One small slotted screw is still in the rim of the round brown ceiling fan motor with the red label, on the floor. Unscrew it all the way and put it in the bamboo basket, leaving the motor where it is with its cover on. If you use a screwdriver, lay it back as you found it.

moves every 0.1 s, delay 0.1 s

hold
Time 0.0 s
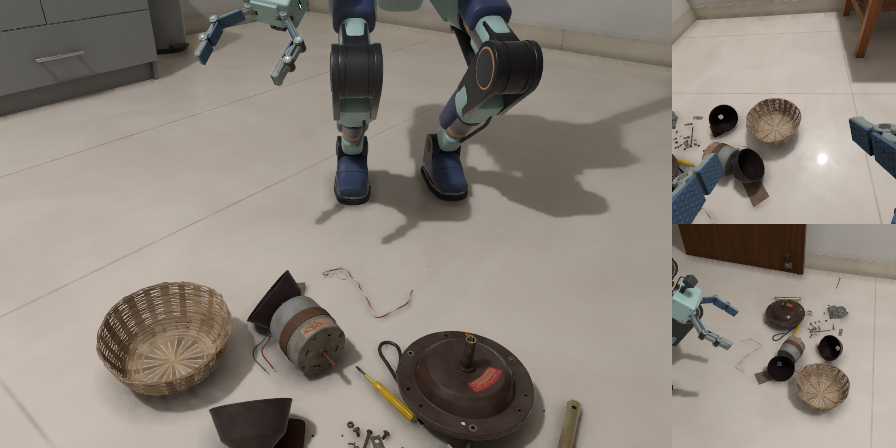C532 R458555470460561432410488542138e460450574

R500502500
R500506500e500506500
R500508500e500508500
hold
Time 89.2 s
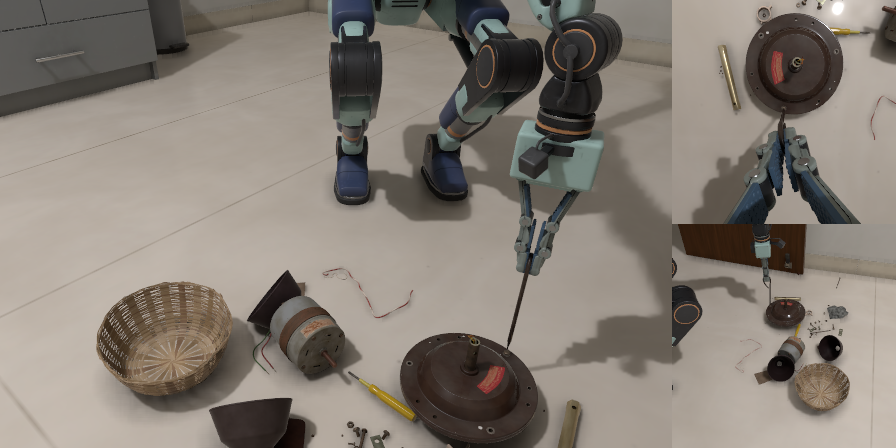C532 R567600399497600496420500560004e536461445

R502497496500557500500
R501498496500556500500
R501498496499556500500
R500498495499555500500
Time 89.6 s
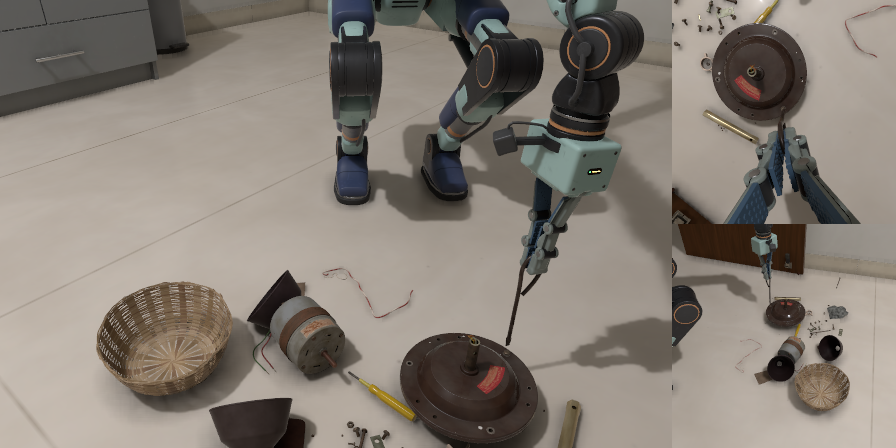C532 R568599398495600500482500598004e541461445

R498498495500556500500
R497498496500556500500
R497499496500556500500
R496500497500555500500
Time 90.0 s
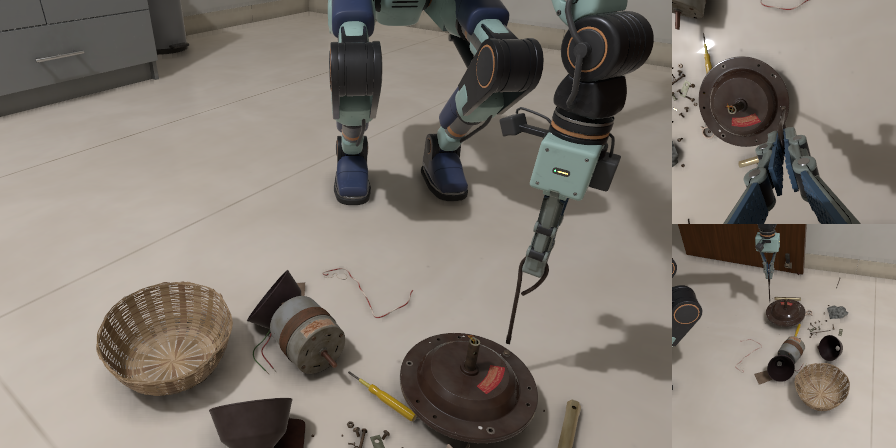C532 R568598396496600503562500579004e545461445

R495500499500555500500
R495500499499556501500
R495500500499556501500
R496500501500555500500e501496500
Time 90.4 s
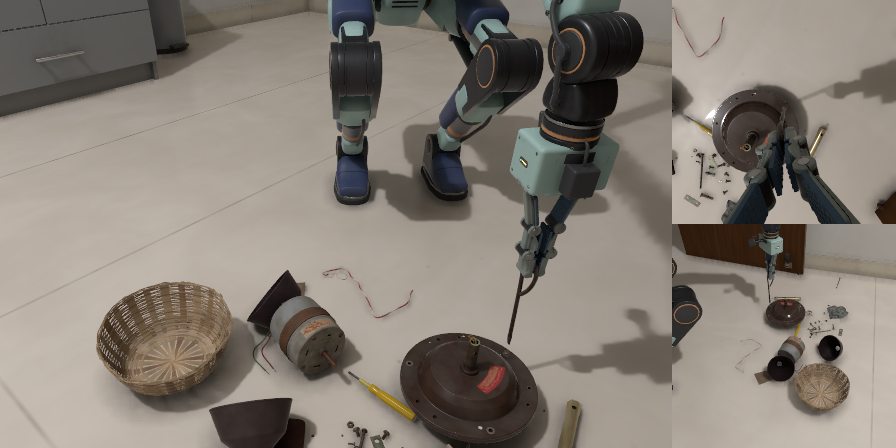C532 R566598395500600505600500506004e548461445

R495499502500556500500
R495499503500557500500
R497500504499556500500
R499500504500555500500
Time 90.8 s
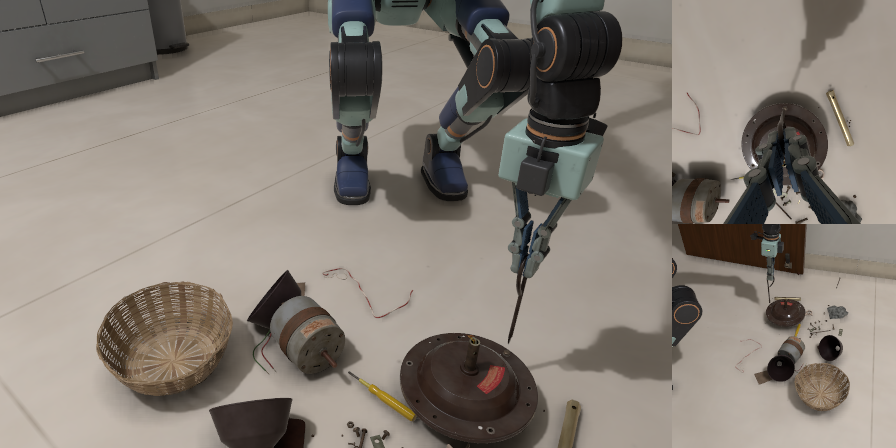C532 R564598396504600504571500430004e549458445

R499500504500555500500
R500499505500556500500
R500500505500556501500
R502499504500556501500
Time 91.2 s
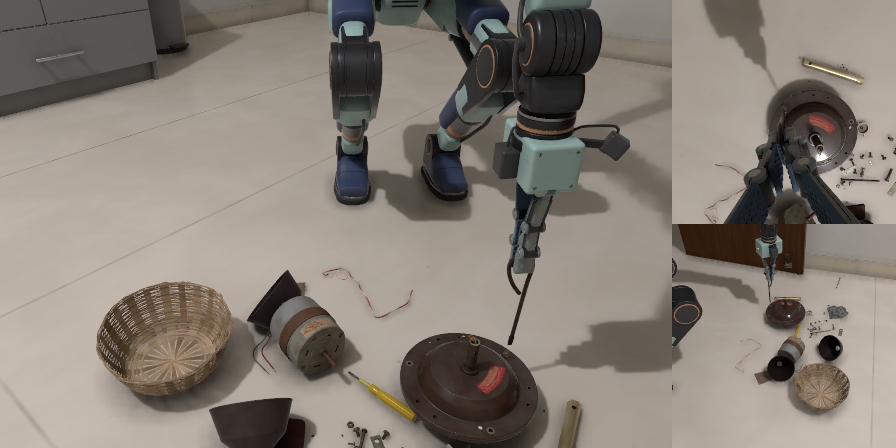C532 R563598398506600500495500400004e555455446

R503499504500555500500
R504500503499555500500
R504500503500552500500
R502500501500532501500
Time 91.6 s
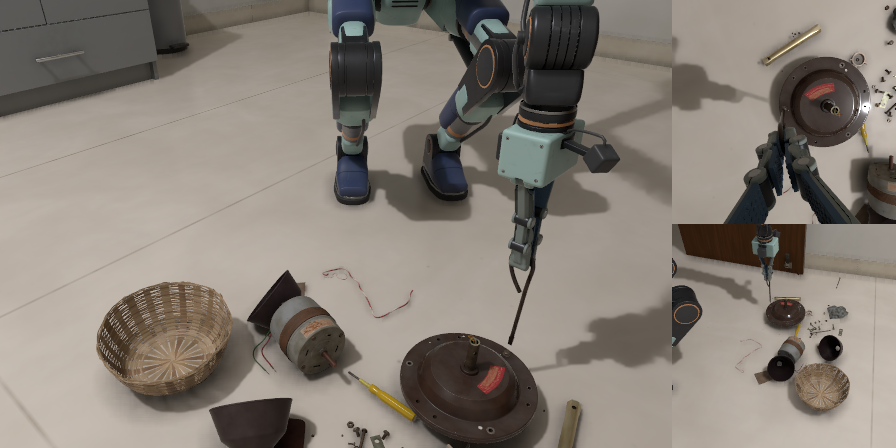C532 R564598399503600496422500437004e565453448

R500500500500512501500
R500500500500502500500
hold
R500501500
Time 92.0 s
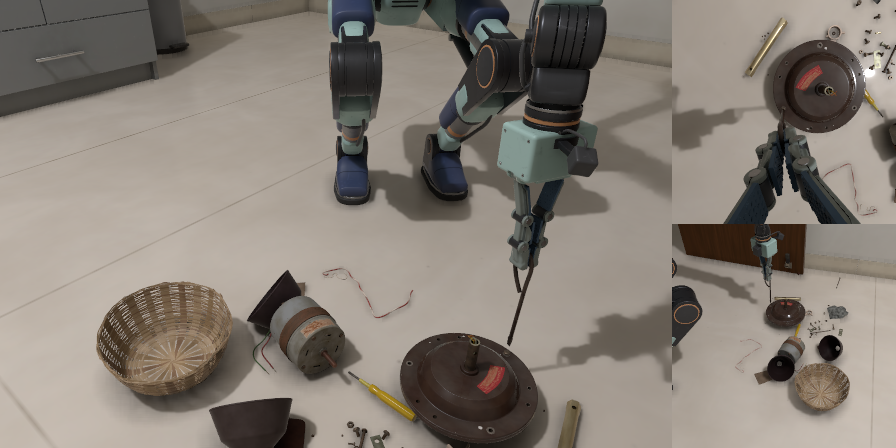C532 R565598400501600495407499463004e570454449

R500505500
R499509500
R499509500
R500506500
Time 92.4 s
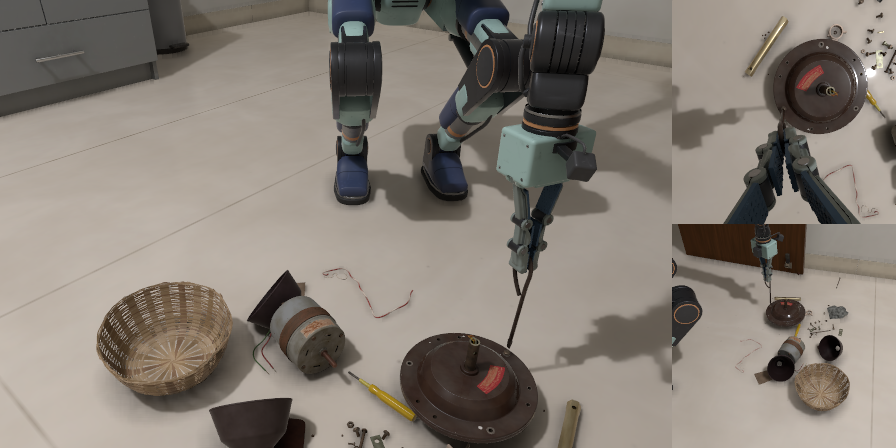C532 R565600400501600495407500462004e570456449

R500503500
R500502500
hold
R501500500
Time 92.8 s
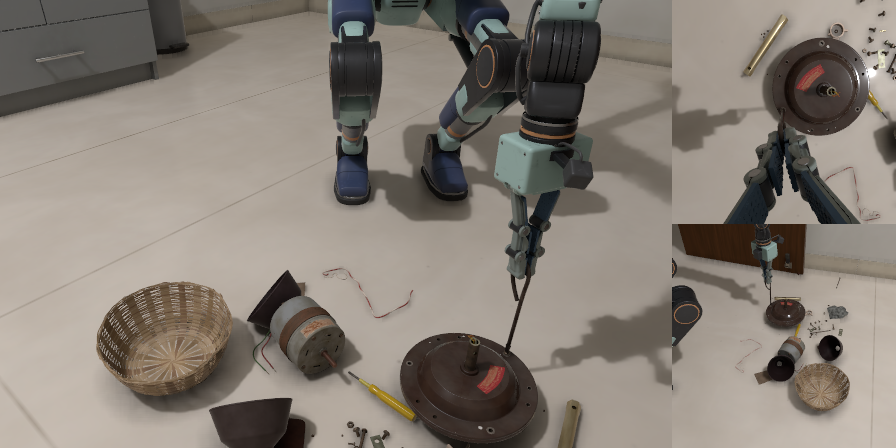C532 R565602400502600495407500462004e569458449

R502500501
R502500501
R502500501
hold
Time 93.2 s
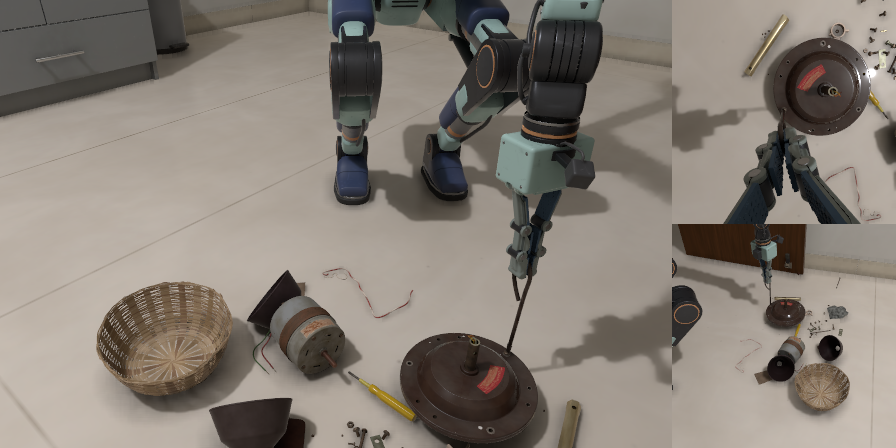C532 R565602400501600495407499462004e570457449

hold
R499501500
R498502499500498499500
R498503499500497500500
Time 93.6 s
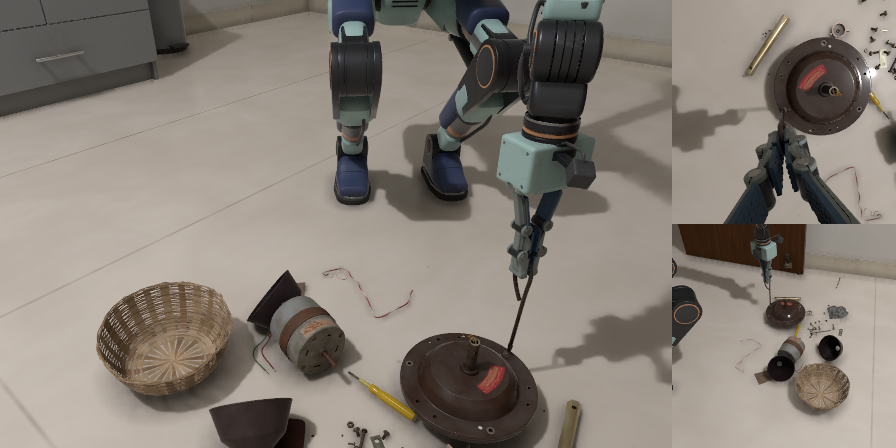C532 R565602400502600495408500462004e570458449

R499503500500497500500
hold
hold
R500503500
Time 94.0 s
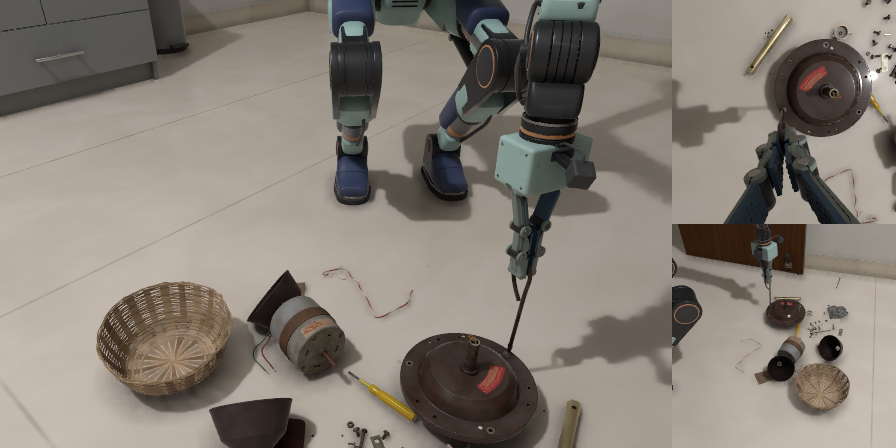C532 R565602400502600496409500459004e569458449

hold
R500501500500501500500
R499500500
R499500500500502500500
hold
R499500500500501501500
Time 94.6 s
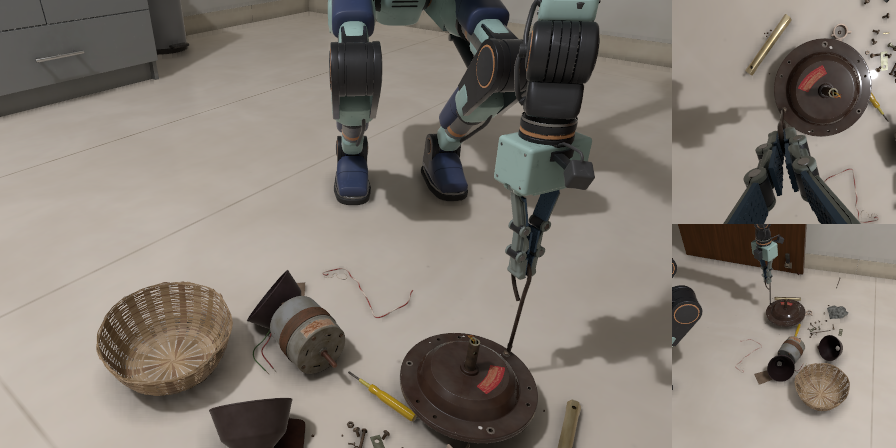C532 R565602400502600496408501461004e568458449

hold
R499500499
hold
R499500499499499500500
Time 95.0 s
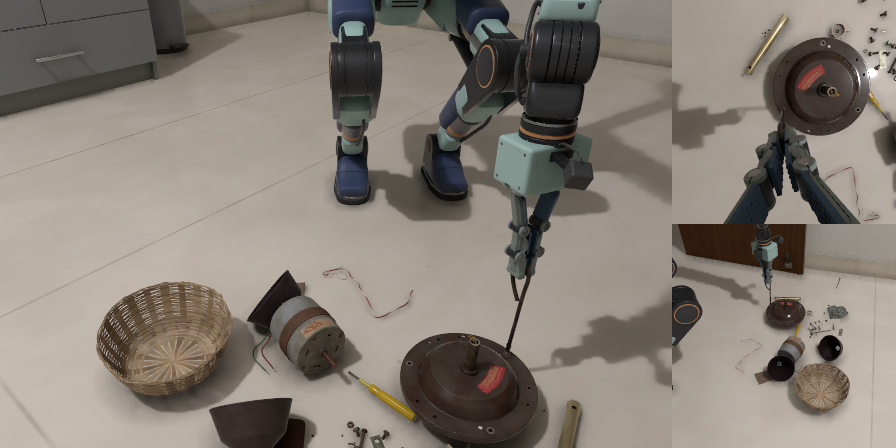C532 R564602400502600496408500461004e569458449

R500501500
R501501500500498501500e498501499
R501501501500498501500e496501498
Re497499499
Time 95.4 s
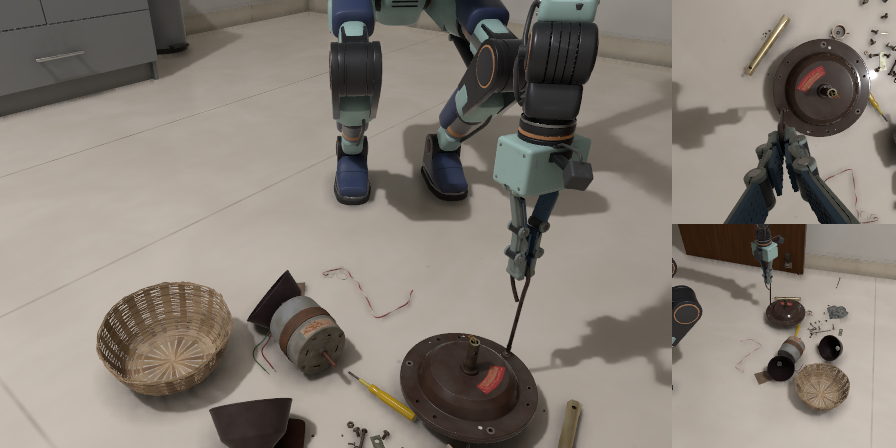C532 R564603399502600495409500460004e568458449

R500501500
hold
R500501500500499500500
hold
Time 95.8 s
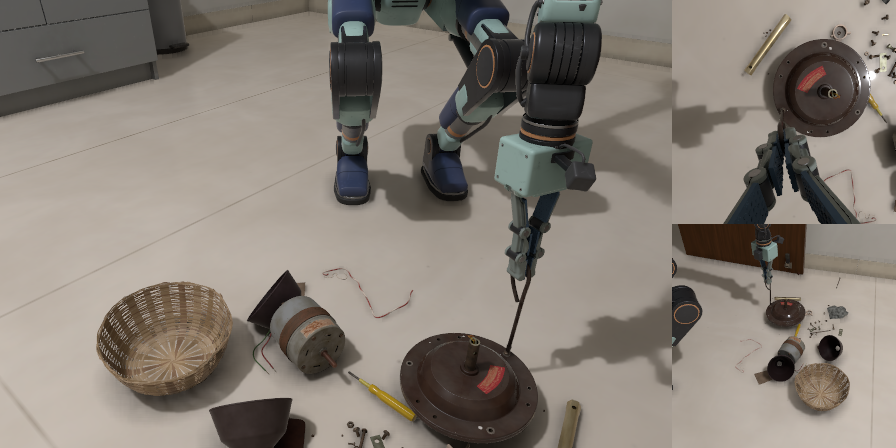C532 R565603399501600495409499459004e567458448

hold
R498501499500477500500
R497501498500454500500
R497501497501445500500
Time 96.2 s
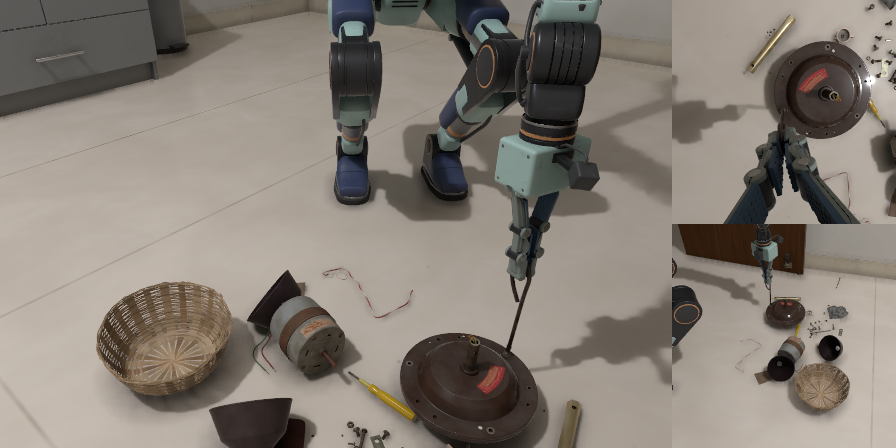C532 R564603399502600495415499447004e566457448

R498501497501444500500
R498501497500445499500
R499501496500444499500
R500501496501444500500
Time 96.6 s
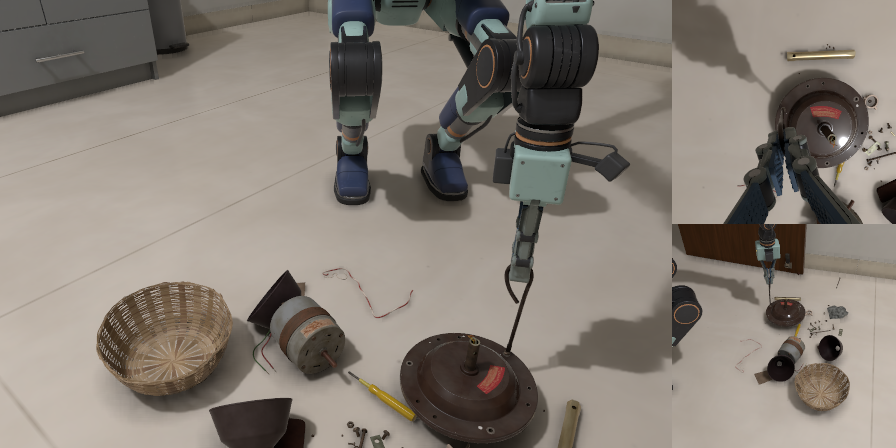C532 R563602398505600499482500402004e556458446

R501501496501445500500
R502501496500445499500
R503501496500445499500
R504501497500445500500
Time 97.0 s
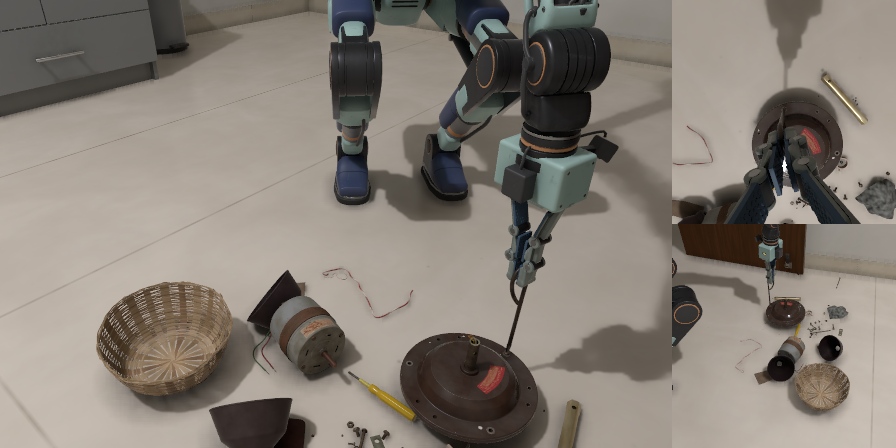C532 R564602396504600503562500421004e550462445

R505501498500444500500
R505501499501445500500
R505501500501445500500
R505501502500445500500
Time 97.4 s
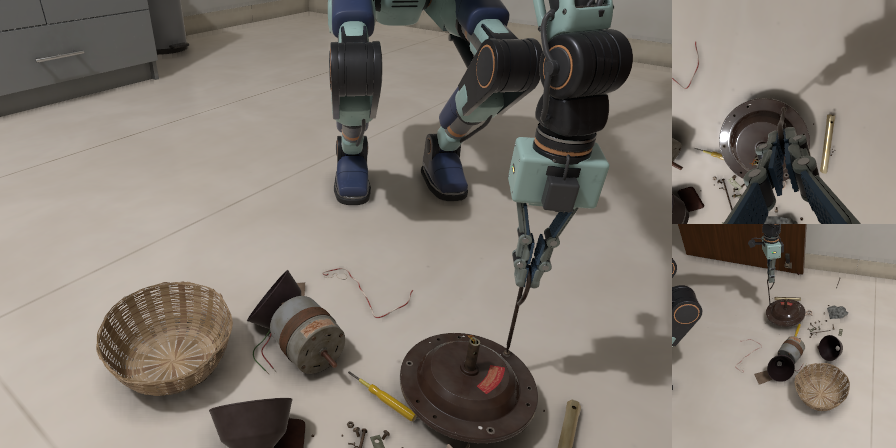C532 R566602395500600505600501493004e548465445

R505501503500445500500
R504501503501444500500
R503501504501444500500
R502501505501444500500
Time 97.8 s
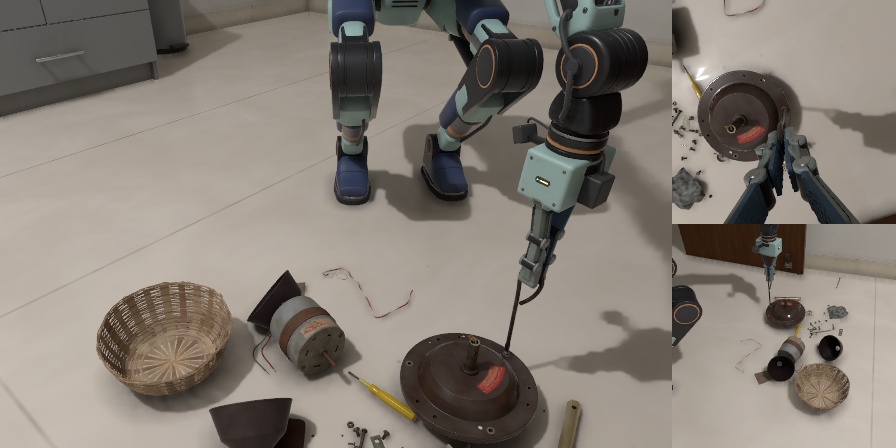C532 R568602395496600503572501569004e547465445

R502501505501444500500
R501501506501445501500
R500501506501444501500e485499500
R498501505501444500500e481500500
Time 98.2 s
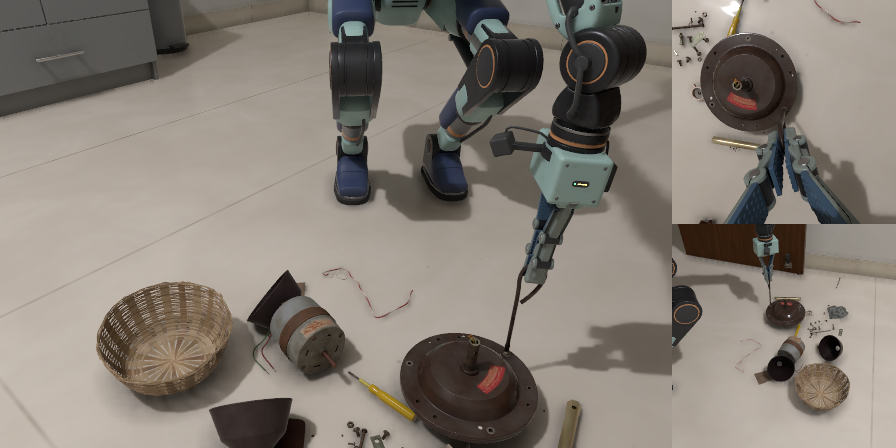C532 R569602397494600499497500600004e544464445

R496501504501445500500
R496502504501445500500
R496502503501444500500
R495502502501444500500
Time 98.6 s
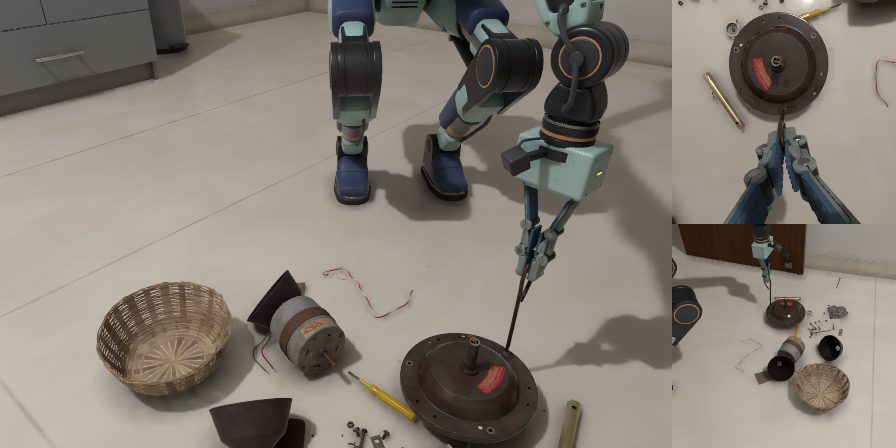C532 R568602399496600496423500564004e537463445

R495502501501444500500
R495502500501445500500
R495502499500449500500
R497502499500467500500
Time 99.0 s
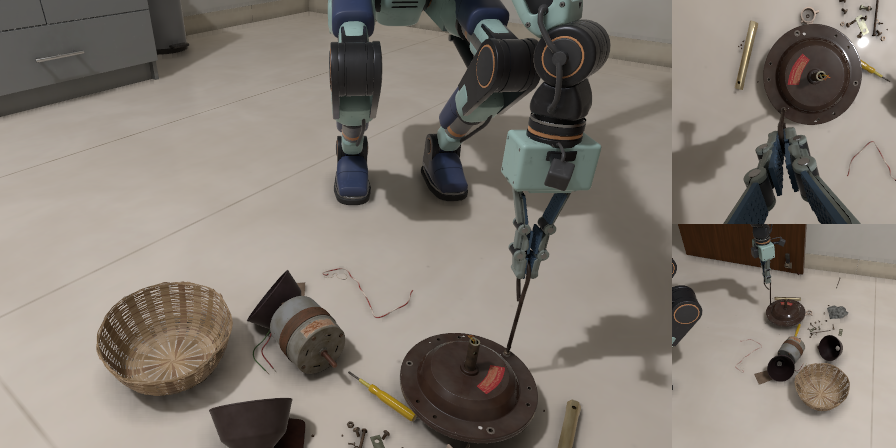C532 R566602399500600495401499486004e528465446

hold
R500502500
hold
hold
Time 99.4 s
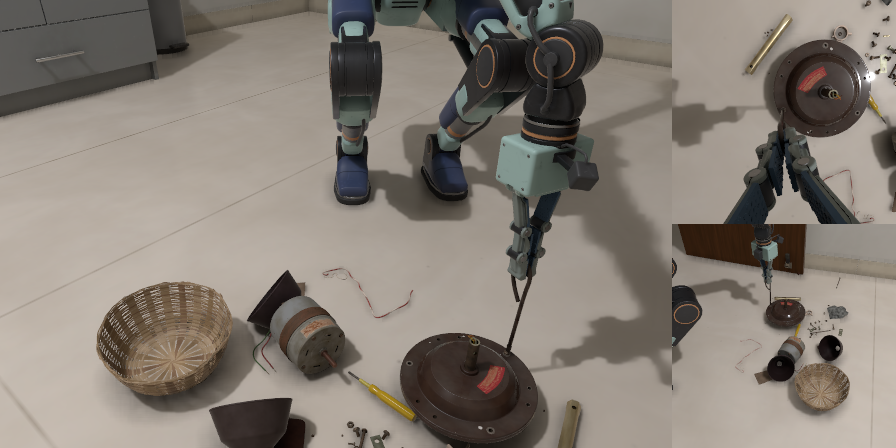C532 R565602399501600495409499458004e525466446

R500499501
R500496501500505500500
R502495501500524500500e504494499
R504496501500544500500
